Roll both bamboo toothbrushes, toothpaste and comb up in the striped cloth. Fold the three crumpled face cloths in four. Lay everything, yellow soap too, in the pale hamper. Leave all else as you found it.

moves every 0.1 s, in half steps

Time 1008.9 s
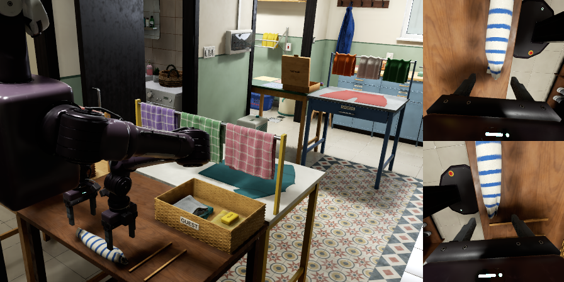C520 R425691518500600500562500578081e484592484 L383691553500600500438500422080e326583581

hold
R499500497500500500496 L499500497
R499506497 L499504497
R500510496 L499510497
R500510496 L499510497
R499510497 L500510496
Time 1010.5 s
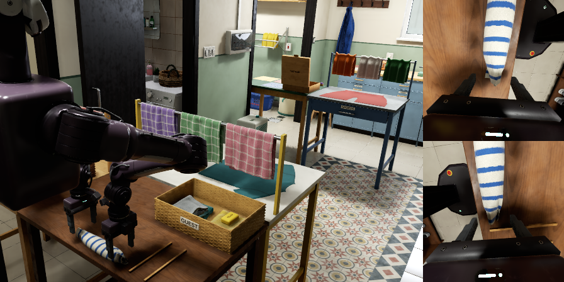C520 R425700517500600500562500578074e482596483 L383700552500600500438500422080e329586581

R500510496e494500506 L499510497
R499510497 L499510497
R499508497 L499510497
R499510497500500500496 L499508497
R499510497 L499508497
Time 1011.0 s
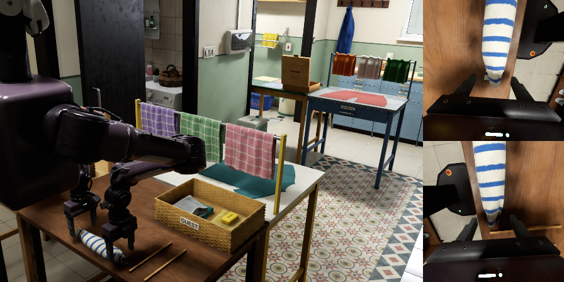C520 R425703517500600500562500578074e481597484 L382703552500600500438500422080e329588580

R499510497 L499510497
R499510497 L500510496
R499510497 L500510496
R500510496 L500508496
R500510496 L499508497
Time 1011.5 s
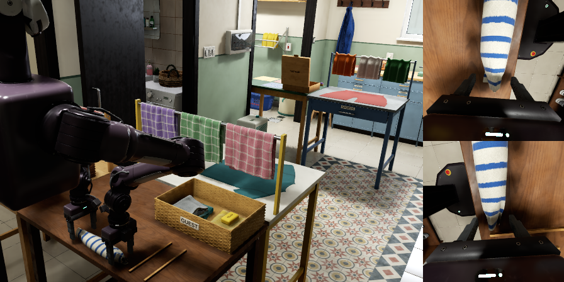C520 R425706516500600500562500578070e480599484 L382706552500600500438500422080e330590580

R500510496 L499510497
R499508497 L499510497
R501508498 L501508498
R501508498 L501508498
R499508497 L501508498
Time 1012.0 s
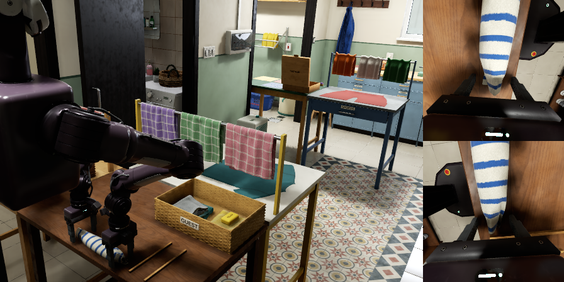C520 R425709516500600500562500578070e479600484 L382709552500600500438500422080e331591580

R499508497 L499508497
R499508497 L499506497
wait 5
R501500498
hold
R499500497500500500492 L499500497500500500492
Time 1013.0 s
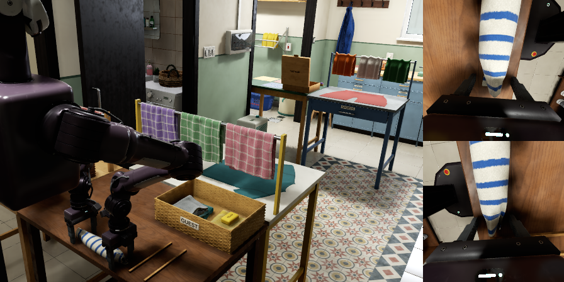C520 R424710516500600500562500578070e479601484 L382710552500600500438500422080e331592580

hold
L499498497
hold
hold
R501500498
R501500498500500500493 L501498498500500500492
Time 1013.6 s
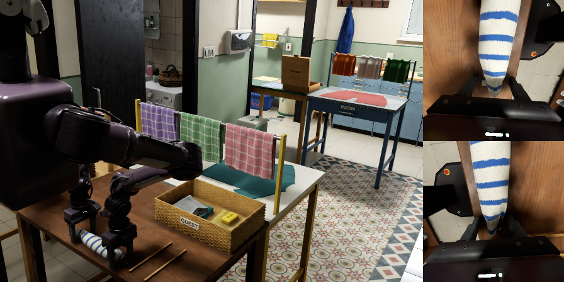C520 R424710516500600500562500578062e479601484 L382710551500600500438500422072e331592580

hold
hold
R499500497 L499500497
R499500497501500498492 L499500497500500500492
hold
